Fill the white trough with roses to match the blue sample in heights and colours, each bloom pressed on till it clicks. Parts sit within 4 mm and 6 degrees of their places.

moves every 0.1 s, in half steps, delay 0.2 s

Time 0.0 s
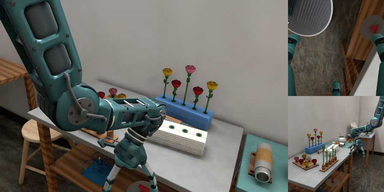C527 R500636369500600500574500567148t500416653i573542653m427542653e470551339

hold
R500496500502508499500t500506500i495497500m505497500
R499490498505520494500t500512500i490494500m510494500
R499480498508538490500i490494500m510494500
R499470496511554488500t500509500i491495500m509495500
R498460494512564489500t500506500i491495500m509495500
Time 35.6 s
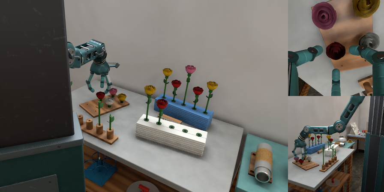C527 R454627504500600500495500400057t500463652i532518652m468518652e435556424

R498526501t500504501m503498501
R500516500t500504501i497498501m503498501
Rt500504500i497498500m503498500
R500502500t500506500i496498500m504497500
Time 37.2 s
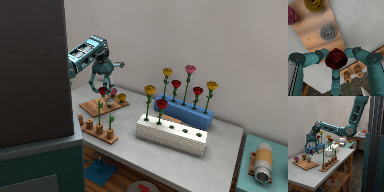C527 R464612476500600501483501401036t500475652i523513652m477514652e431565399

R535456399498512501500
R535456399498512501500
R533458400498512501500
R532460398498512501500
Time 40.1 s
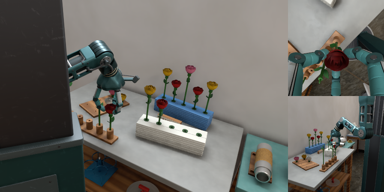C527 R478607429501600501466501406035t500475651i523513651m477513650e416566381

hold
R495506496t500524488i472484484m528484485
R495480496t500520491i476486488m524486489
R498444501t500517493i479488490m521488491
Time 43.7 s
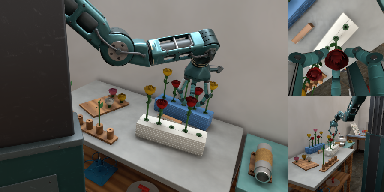C527 R553593428500600500480500402038t500474652i524514652m476514652e485539398

R500538500t500510496m514492494
R500528500
R500514500
hold
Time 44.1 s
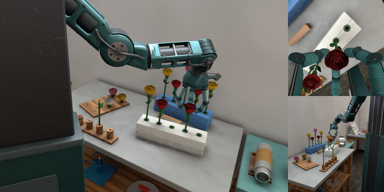C527 R553601428500600500480500402038t500474652i524514652m476514652e485539398

R500502500
hold
hold
hold
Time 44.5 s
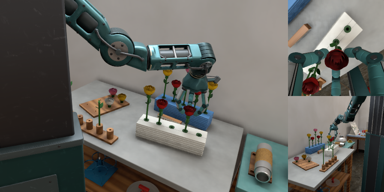C527 R553602428500600500480500402037t500474652i524514652m476514651e485539398

hold
hold
Rt500506498i493496497m508495497
R500498500t500501500i499500500m501499500
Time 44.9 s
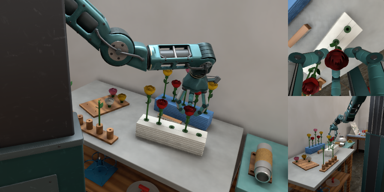C527 R553602428500600500480500402037t500474652i524514652m476514651e485539398

Rt500499500i501500500m499500500
R500498500t500498500i501501500m499501500
R500496500t500498500i501501500m498501500
R500492500t500498500i502501500m498501500
R499476498t500491500i507504500m493504500
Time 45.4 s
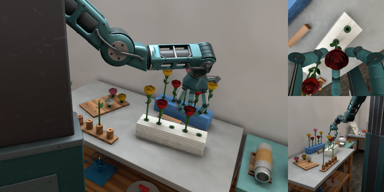C527 R553602428500600500480500402042t500472653i526515652m474515652e485539398

R497458502t500490500i508505500m492505500
R492452513498502501500
R484458530498504501500t500496500i503502500m497502500
R471480556500506500500
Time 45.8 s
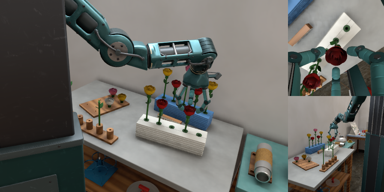C527 R553596429500600500480500402058t500463653i532519652m468518652e485540398

R456504578500508500500
R446518590500510500500
R443520590499510498500
R438522586500506500500
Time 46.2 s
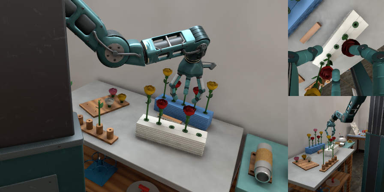C527 R546593442500600499475499403062t500461653i534520652m466520652e479544405

R433524582500504500500
R431528576502504499500
R426530572
R421530569500502500500
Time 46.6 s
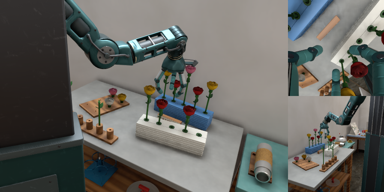C527 R533598460500600499471499404062t500461653i534520652m466520652e469548412

R421530569
R421530569
R421532569501500502500
R420532567
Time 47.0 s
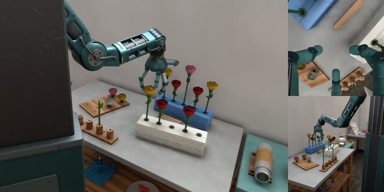C527 R516604475500600499469499405062t500461653i534520652m466520652e460552417

R421532566
R419530565
R419530565
R424532562
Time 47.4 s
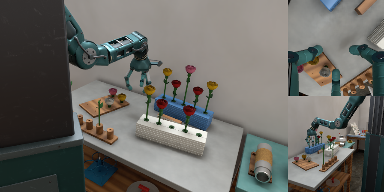C527 R500611489500600499469499405062t500461653i534520652m466520652e452552422

R432534556502500499500
R455538538
R478540517
R493528505
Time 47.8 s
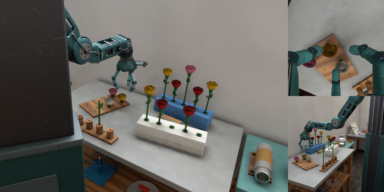C527 R484618502500600499469499405062t500461653i534520652m466520652e447551429

R498512501
hold
hold
R500516500t500503500i498499500m502499500
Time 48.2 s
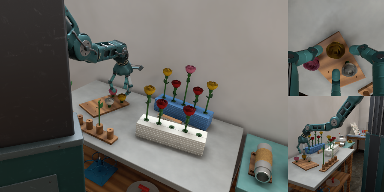C527 R483623503500600499469499405062t500461653i534520652m466520652e447550430

R500530500t500505500i496498500m504498500
R500536500t500506500
R500534500t500506500i496498500m504498500
R500526500t500505500i496498500m504498500
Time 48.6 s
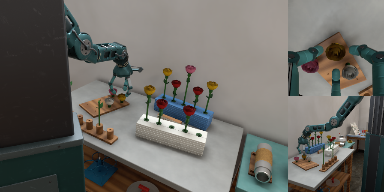C527 R483627503500600499469499405056t500464653i532518652m468518652e448548431

R499516498t500505499i496498500
R498506501t500505500i496498500m504498500
Rt500505500i496498500m504498500
R500500500t500504500i496498500
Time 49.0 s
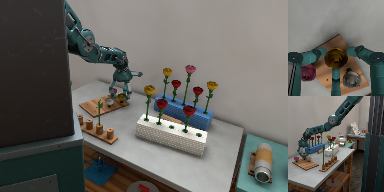C527 R483632503500600499469499405046t500471652i528516652m472516652e449547433

R500498500t500502499i498499499
R499482498t500506497i493496497m507496497
R498462494t500510496i488493495m512493495
R494450473500498500500t500511496i487492495m514492494
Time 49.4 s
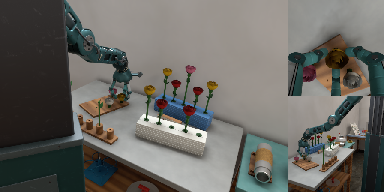C527 R483632503500600499469499405042t500473653i526515652m474515653e449547433

R489444449m513493495
R484440426498498501500
R479438413
R477440406500498500500
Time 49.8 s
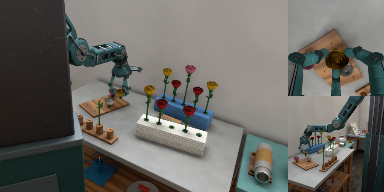C527 R481621496500600500470500405038t500474652i524514652m475514651e443557420

R476440405
R478440404498498501500
R479442405498496501500
R477442406
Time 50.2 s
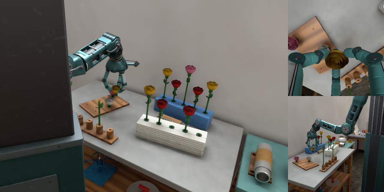C527 R476608476501600501471501404037t500475652i523514651m476514651e435564403

R477442406498498501500
R478442404
R478444404497498502500
R478448408
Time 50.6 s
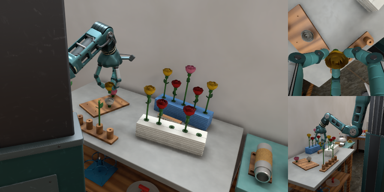C527 R471595457500600501473501404036t500475652i523513651m477514651e429566391

R479454415498498501500
R483480436
R490506461
R498514482t500507497i492495497m507495497
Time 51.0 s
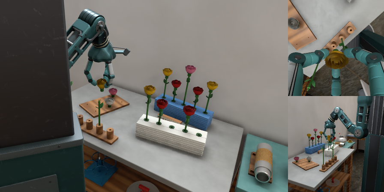C527 R466585438500600501474501403036t500475652i523513651m477513651e422566383

R499510496t500505498i495496498m505496498
R500506500i494496498m506496498
Rt500507497i492495497m508494497
Rt500508497i490494496m510493496
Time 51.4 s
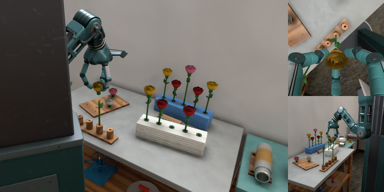C527 R465587435500600500474500403038t500474652i524514652m476514651e420566381

Rt500510496i489492495m511492495
R500500500t500512496i486491494m514491494
R499510503t500520491i475485486m524485487
R501522504t500525487i469481480m531481481
R499526503t500525487i469481480m532481480
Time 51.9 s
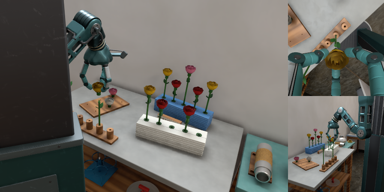C527 R466587435500600500474500403039t500475652i525514652m475514652e420566381

R498520501m532481480
R499516498m532481480
R500514500
R500514500
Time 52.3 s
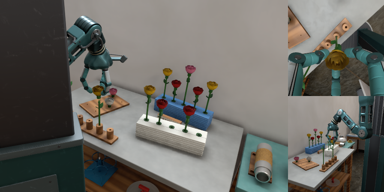C527 R465592435500600500474500403037t500476651i524514651m475514651e418566379

R500516500
R500520500
R500522500
R499526498
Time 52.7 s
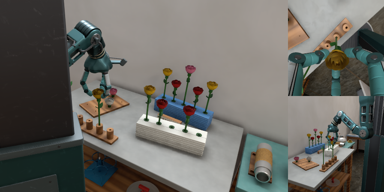C527 R465595435500600500474500403037t500476651i524514651m475514651e417566378

R499530498
R499532498m531482482
R497532499
hold
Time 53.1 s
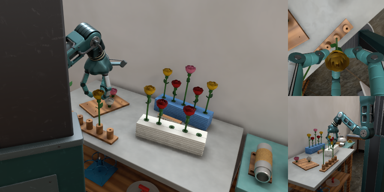C527 R466596435501600501474501403036t500477650i523514650m476514650e416565378

Rt500512495i482490490m520488488
hold
Rt500512494
Ri481489488m521488486
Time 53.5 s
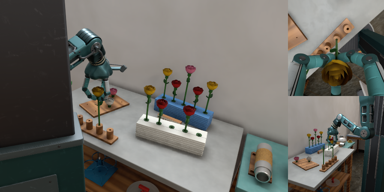C527 R465601435499600500474500403009t500490646i511506646m487508647e415565377

Ri481489487
R502500503
hold
hold
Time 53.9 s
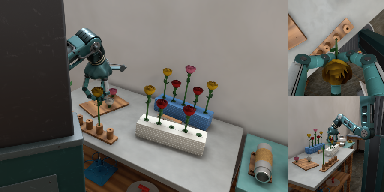C527 R465600435500600500474500403009t500490647i511506647m487508647e415565377

hold
R500478500t500510494i484491489m519489488
R501454502t500507496i488493493m515491492
R501428502t500504498i491495495m511493494
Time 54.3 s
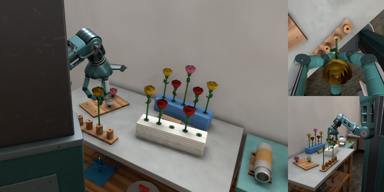C527 R465600435499600500474500403009t500490647i511506647m487508647e416565378

R504416499t500502499i493496497m509494495
R521426498500498500500t500501499i495497497m508495495
R540450499497496499500i496498498m507495497
R570474496496496501500t500501500m505496497
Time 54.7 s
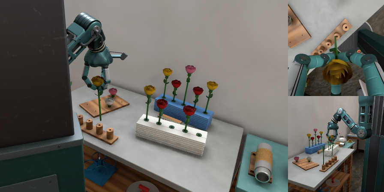C527 R466585435500600500474500403010t500488647i511507648m486508648e423566384

R594490492496494501500t500501500i497498498m504497498
R607492487496494501500m504497497
R609488486497494499500t500501500m504497498
R606484486497496499500t500504499i494497498m507495497
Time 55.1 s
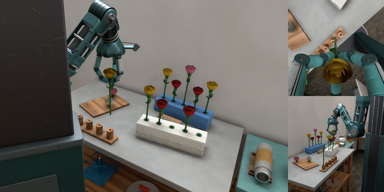C527 R482580434500600498478498402012t500488648i512507648m486508648e438565393

R605480484497496499500m506495497
R605478484499496498500m507495497
R604478482499496498500m507495497
R605478479499496498500m507495497
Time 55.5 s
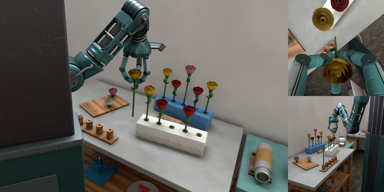C527 R505576431500600496481496402011t500488648i512507648m486508649e457559397

R603478478m507495497
R602476476500498500500m506495496
R601472475m506495496
R600468473499498498500m506495496
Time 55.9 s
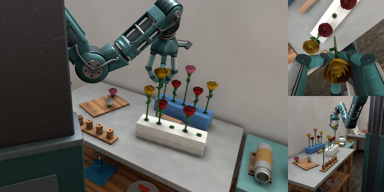C527 R527572426499600495483495401011t500488648i512507649m486508649e474549397

R598470474499496498500m506495497
R597476482503494501500m506495497
R592484493506494501500m506495497
R574494505506496498500m506495496
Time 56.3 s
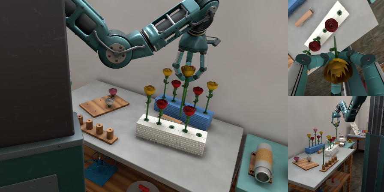C527 R548565420499600495486495401011t500488648i512507649m486508649e490534396

R552502513507498495500m506494496
R526504509m506494496
R508502504503500498500m506495496
R498500501m506495496
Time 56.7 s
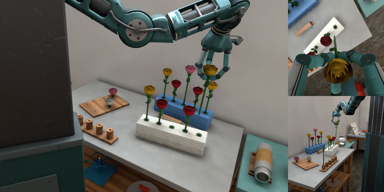C527 R563564421499600499489499401011t500488648i512507649m486508649e498523395

Rm506495497
Rm506495497
Rm506494497
R498506501m506494496
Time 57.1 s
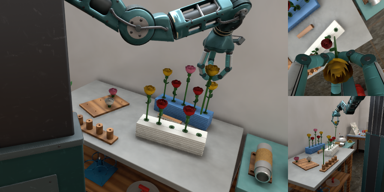C527 R563565421500600500489500401011t500488648i512507649m486508649e498523395

R498518501m506494496e498518501
R500534500m506494496e500534500
R500546500m506494496e500546500
R500546500m506494496e500546500
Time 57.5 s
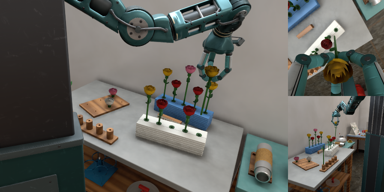C527 R563567422500600500489500401011t500488648i512507649m486508649e498527395

R500540500m506494496e500542500
R500524500m506494496e501530502
Rm506494497
Rm506494497
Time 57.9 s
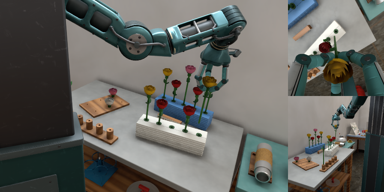C527 R563577422500600500489500401011t500488648i512507649m486508649e498535395

Ri495496497m506494496
Rt500503499i495496497m506494496
Ri495496497m506494496
Ri495496497m506494496
